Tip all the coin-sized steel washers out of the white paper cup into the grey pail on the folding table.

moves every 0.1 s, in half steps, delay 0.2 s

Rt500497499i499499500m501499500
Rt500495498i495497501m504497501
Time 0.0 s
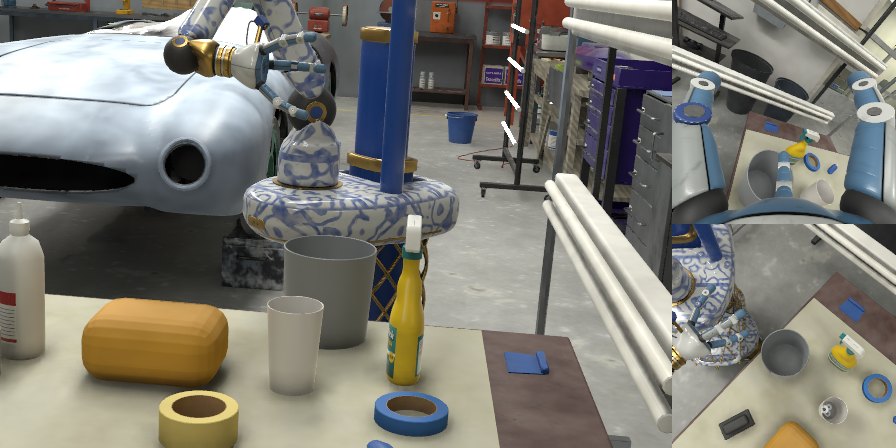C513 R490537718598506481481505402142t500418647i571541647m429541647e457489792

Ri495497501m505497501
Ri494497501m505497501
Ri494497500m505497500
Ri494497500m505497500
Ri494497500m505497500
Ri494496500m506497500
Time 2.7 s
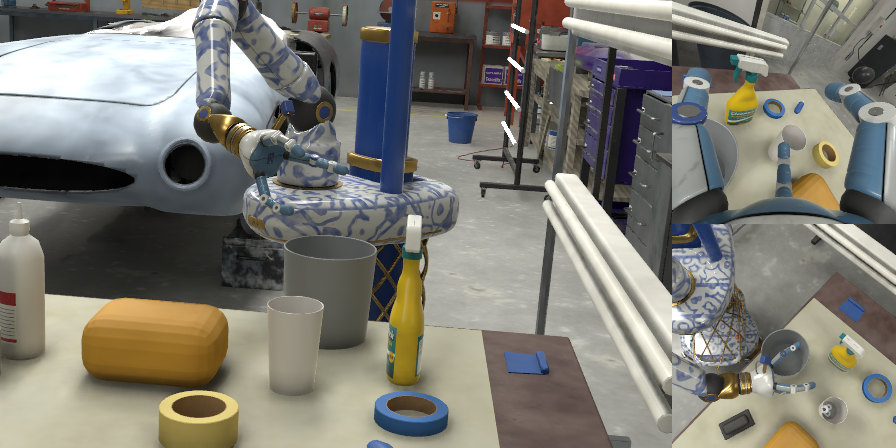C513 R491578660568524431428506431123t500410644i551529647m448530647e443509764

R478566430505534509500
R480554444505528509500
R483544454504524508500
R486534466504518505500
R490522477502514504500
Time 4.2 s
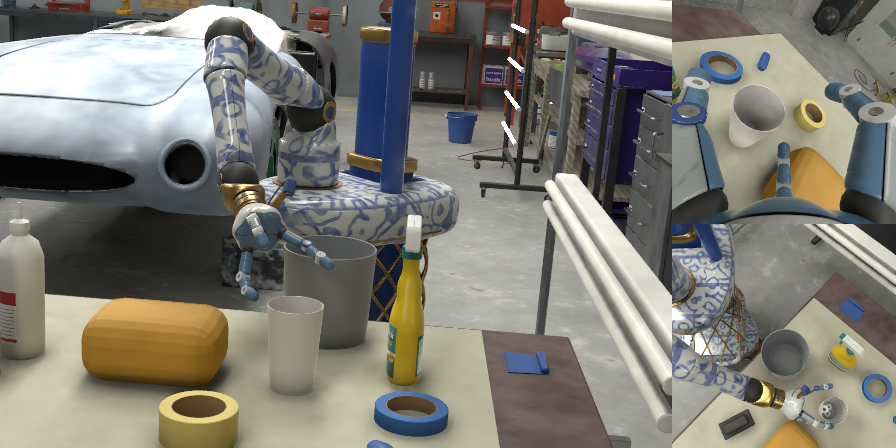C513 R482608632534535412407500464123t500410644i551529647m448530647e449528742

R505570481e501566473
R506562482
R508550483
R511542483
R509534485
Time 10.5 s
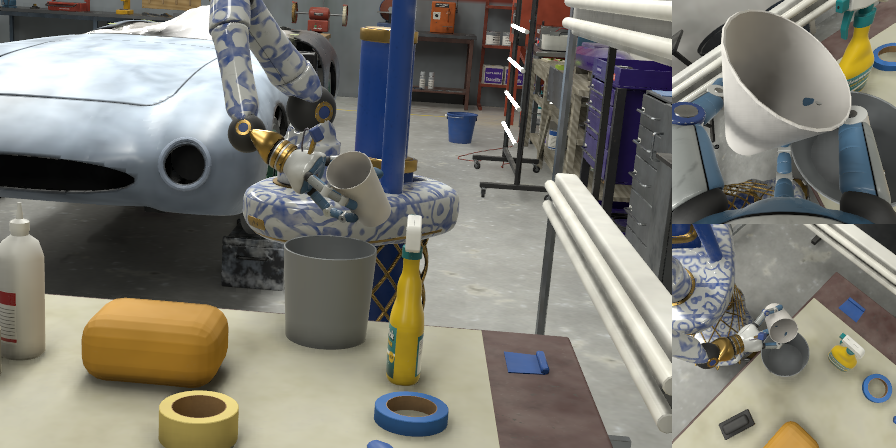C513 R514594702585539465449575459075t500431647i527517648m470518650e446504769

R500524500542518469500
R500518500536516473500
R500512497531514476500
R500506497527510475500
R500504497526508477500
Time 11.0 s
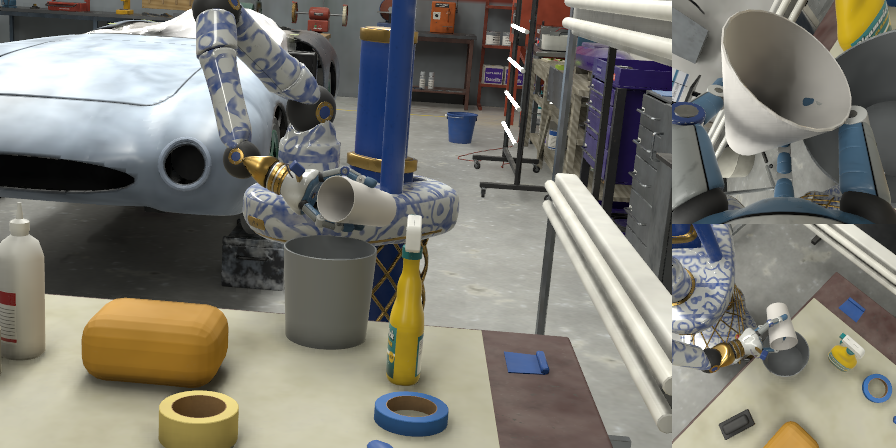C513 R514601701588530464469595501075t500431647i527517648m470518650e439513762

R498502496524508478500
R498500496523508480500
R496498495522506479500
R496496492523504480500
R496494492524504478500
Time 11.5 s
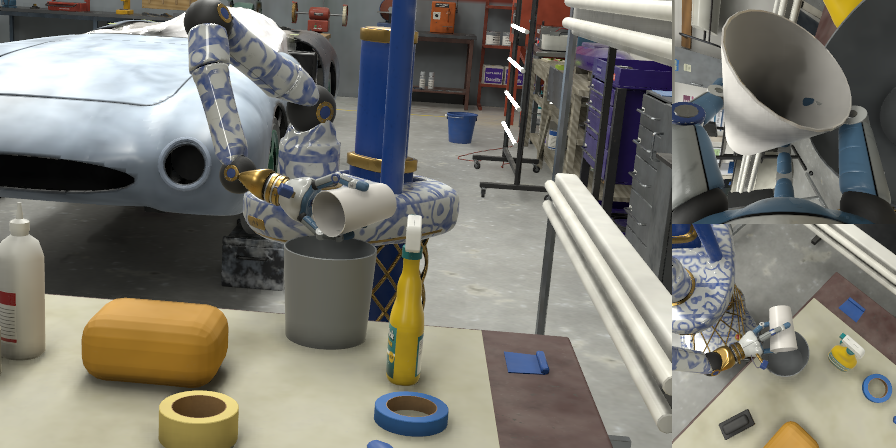C513 R514601700591519463490596526075t500431647i527517648m470518650e436519759

R496492492526506480500
R495490491525506481500
R494486488526504482500
R494484488529502482500
R494480488529502485500
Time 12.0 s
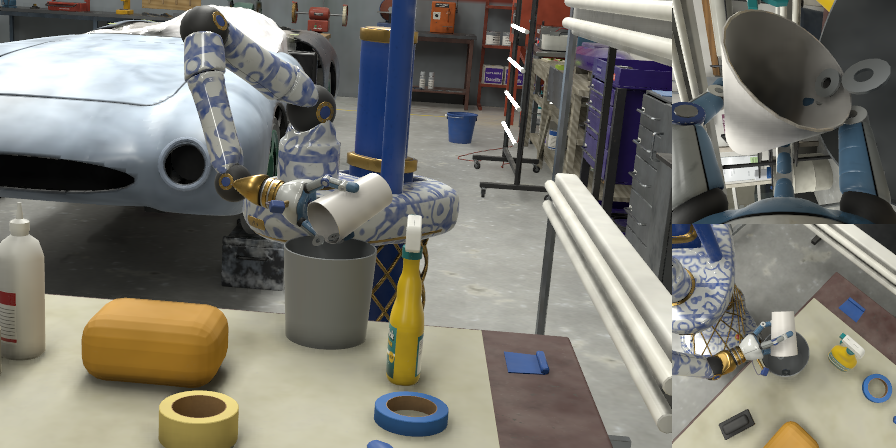C513 R513599698592511462510587548075t500431647i527517648m470518650e434523758

R495480486528504486500
R496484489521504489500
R496488492515502491500
R498492496508500496500
hold
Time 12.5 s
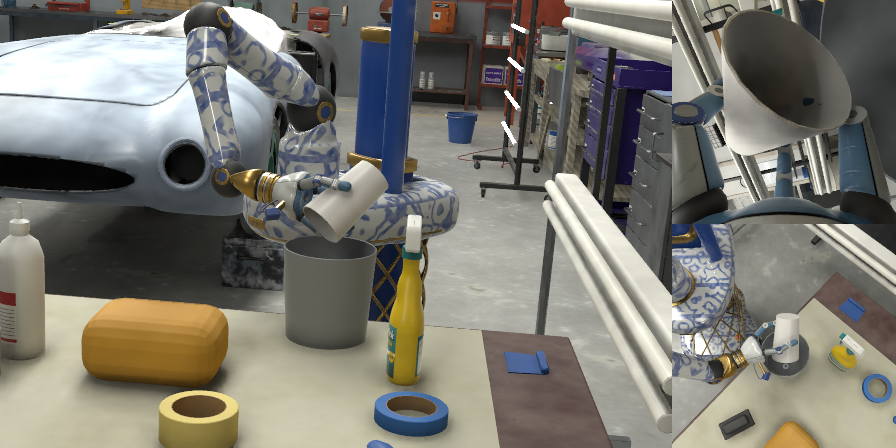C513 R512595695592508462522570568075t500431647i527517648m470518650e436521758

hold
hold
hold
hold
hold
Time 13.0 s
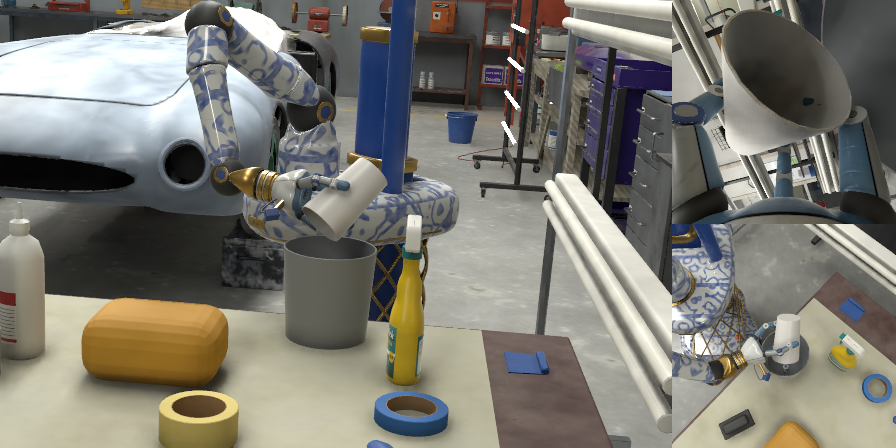C513 R511594694592508462523567570075t500431647i527517648m470518650e437520758

R498492499491504505500
R496482495480506512500
R491476485468508521500
R486474476458512528500
R480474464450514535500
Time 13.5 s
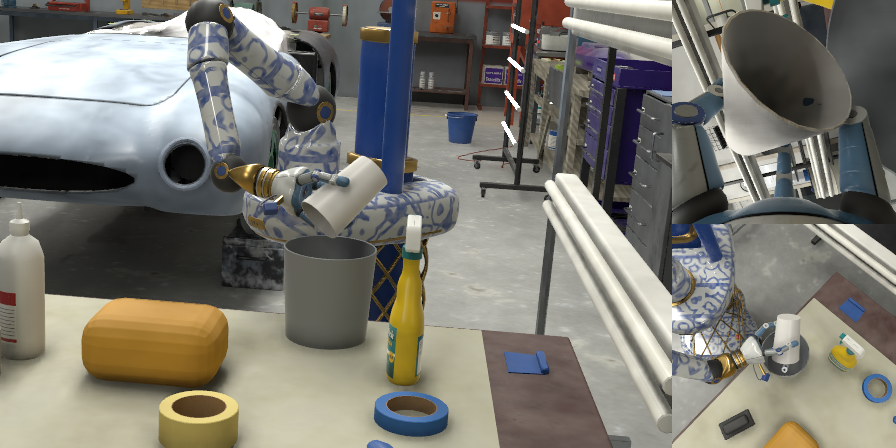C513 R511592693591509459522573565075t500431647i527517648m470518650e437518759

R476478456445514541500
R472484448443514547500
R472490445446512549500
R470496441448512554500
R469500438451512556500
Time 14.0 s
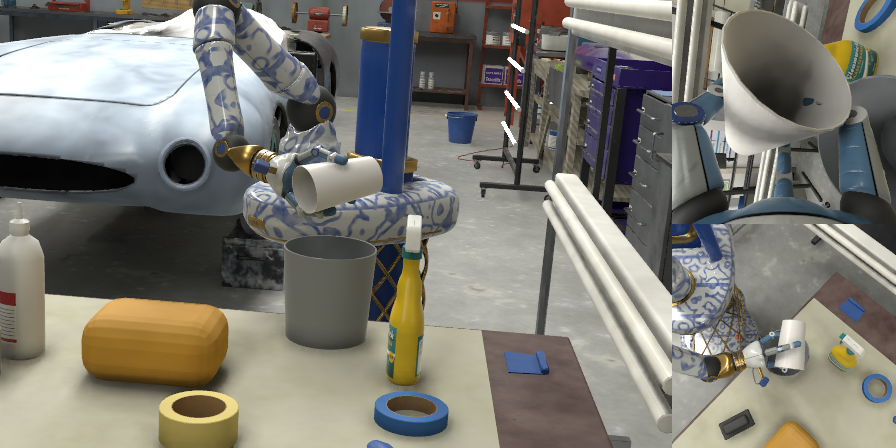C513 R505586682581516443496597522075t500431647i527517648m470518650e440511764

R471506437455510558500
R470510434456508560500
R471516429459508562500
R472524428462506565500
R472534425466504567500
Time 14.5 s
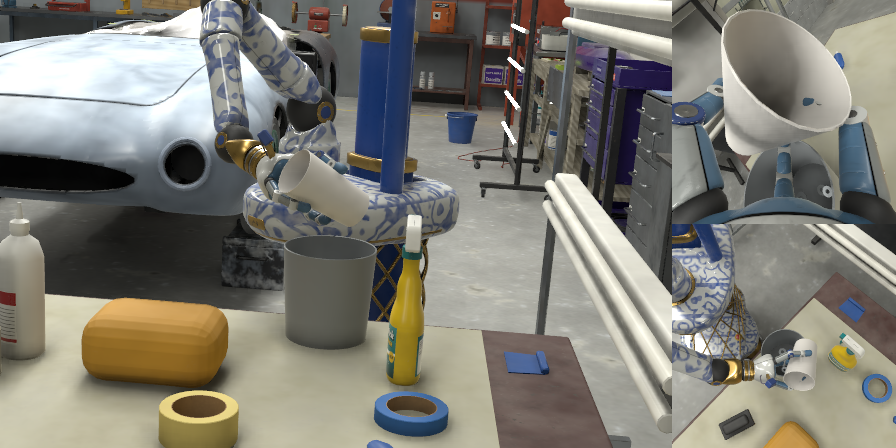C513 R497587665564525427447583481075t500431647i527517648m470518650e444510761

R472542422470504568500
R474556419474504566500
R478572417477502563500
R482584422485502549500
R488588435491502534500
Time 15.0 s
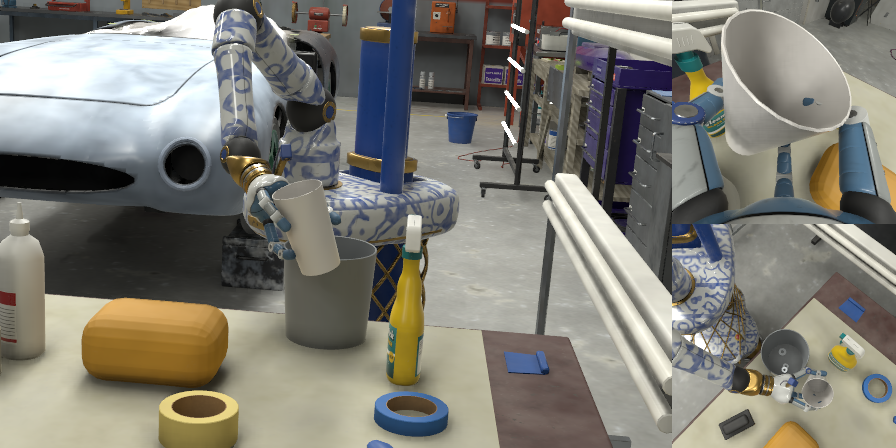C513 R489598644544533416411528465075t500431647i527517648m470518650e453515748

R492586448495502519500
R498584460
R501578473
R499570482
R503556487
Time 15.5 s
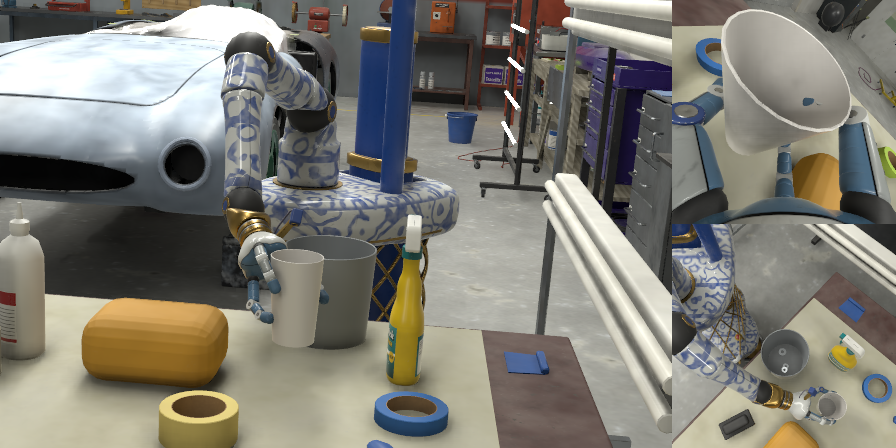C513 R485621627534536413407500463075t500431647i527517648m470518650e460535733

R503546492
R502536497
R501524498
R500512500
R500504500
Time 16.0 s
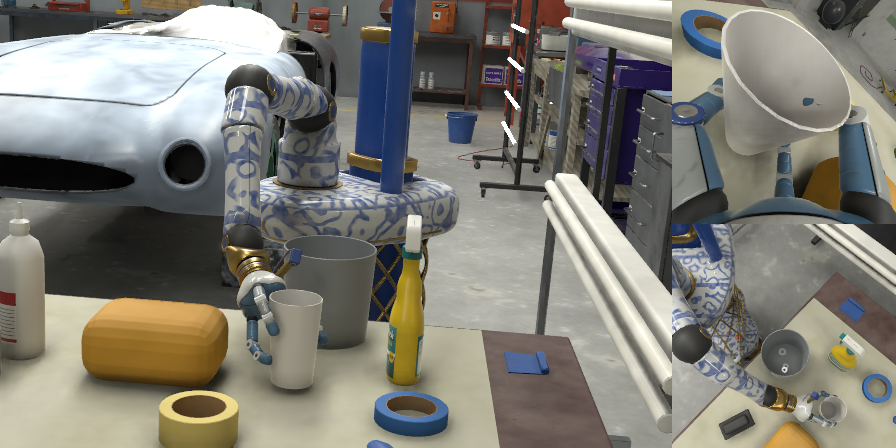C513 R486635623533536413407500464075t500431647i527517648m470518650e461549728

hold
R500500500
Rt500499500i503502500m496502500
Ri504502501m496502501
Rt500495499i504502501m496502501
Rt500495499i504502501m496502501
Rt500495499i504502501m496502501
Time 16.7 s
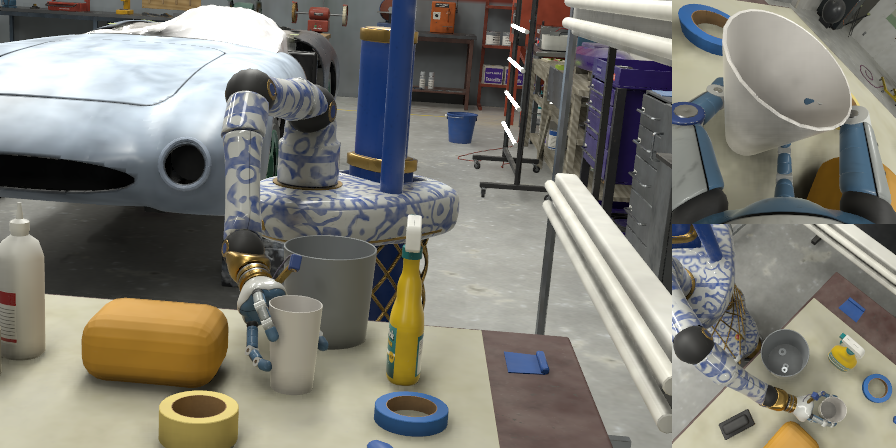C513 R486637623533536413407500464079t500430647i529519648m467520650e462550728

Rt500495498i504502500m496502500
Rt500495498i504502500m496502500
Rt500495499i505501501
Rt500498499i505501500m497501499
Rt500498499i505501500
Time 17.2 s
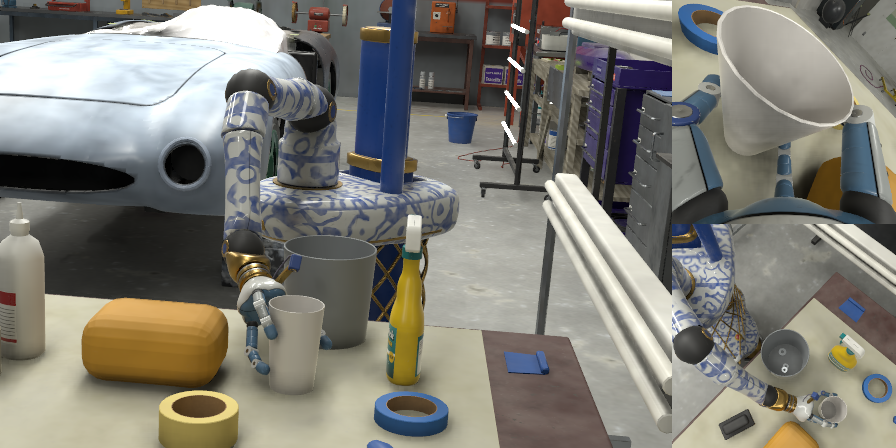C513 R486637623533536413407500464092t500423645i535522649m462522651e462550728

Rt500498499i504502500m498501499
Rt500499500i504502500m497502500
Ri504502500m497502500
R499498502t500500501i504502500m497502500
R496490505t500499500i504502500m497501500
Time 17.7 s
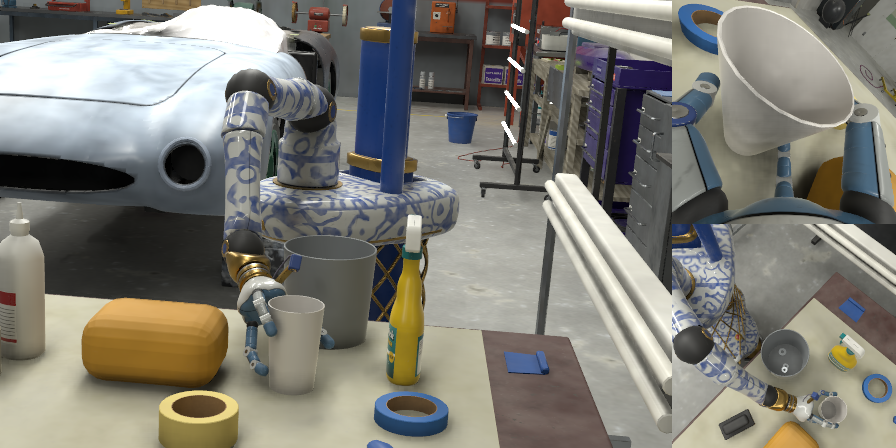C513 R486637623533536413407500464102t500419644i541524650m459524650e462550728

R495480509t500498500i503502500m497501500
R492468514t500498499i503502499m498501499
R489456517t500498499m498501499
R488444521t500498499i503502499m498502499
R488430521t500499500i503502500m497502500e485438529
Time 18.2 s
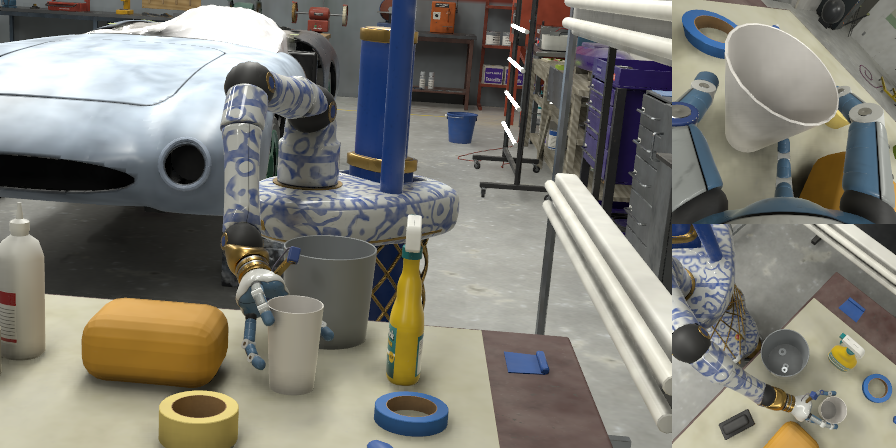C513 R485633625533536413407500464110t500417644i546526649m455526650e461545729

R490418523i504502499m497502499
R489410524m497502499
R492406524498500499500t500499500i503502499m497502499
R490406525i503502500m497502500
R492414527498498499500t500499500i503502500m496502500
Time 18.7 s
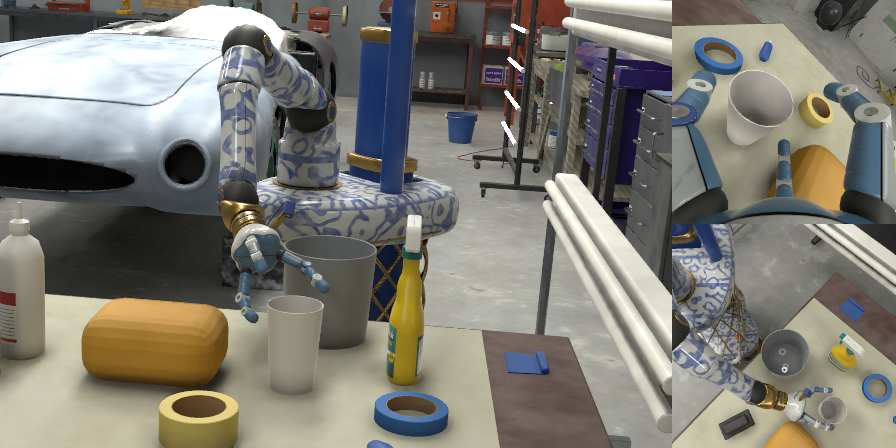C513 R482613631533536413406500465117t500415643i550529648m451528648e458528737

R493426525498498499500t500498499i503502499m497502499
R495446519
R495466514498500499500i502501499m498501499
R497482508i502501499m497501499
Rm497502499
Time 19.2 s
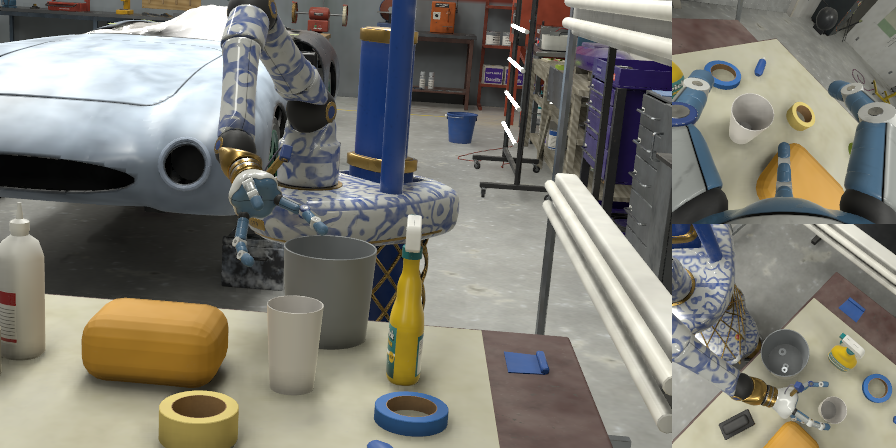C513 R479592638533535412407500464125t500413643i554531647m447531648e459512749

hold
Rm499501500
hold
hold
hold
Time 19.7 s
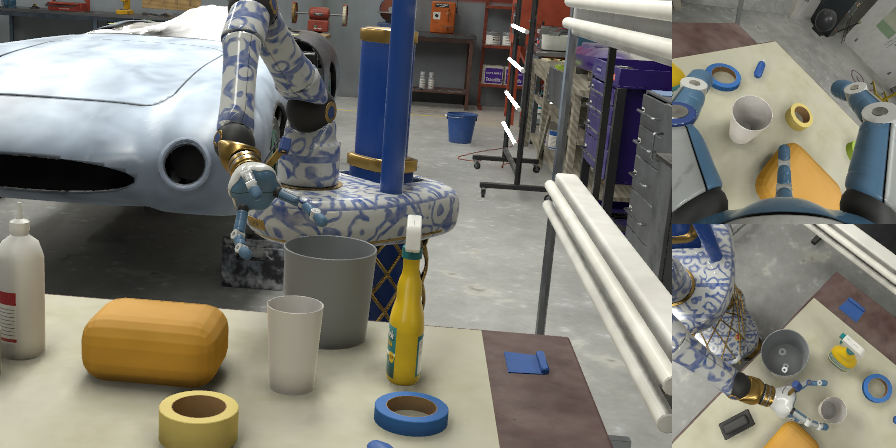C513 R479590639533534412407500464129t500413642i556532646m444533647e459510750

hold
hold
hold
hold
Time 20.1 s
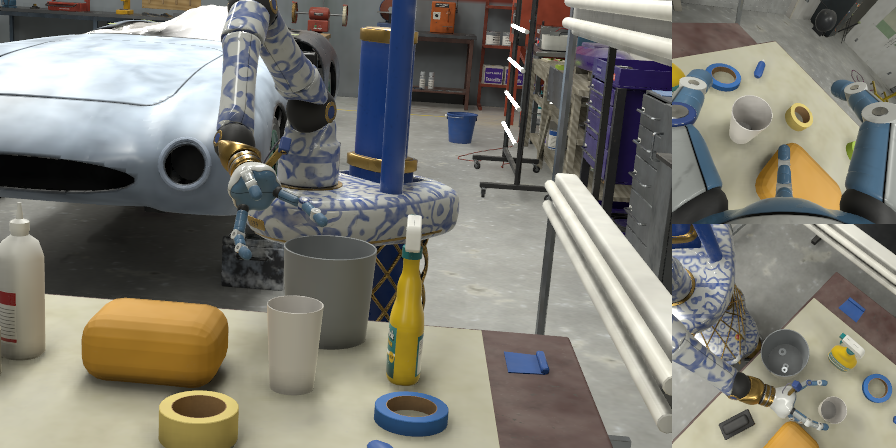C513 R479590639534534412407500464129t500412642i556532646m443533647e459510750

hold
hold
hold
hold
hold
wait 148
done
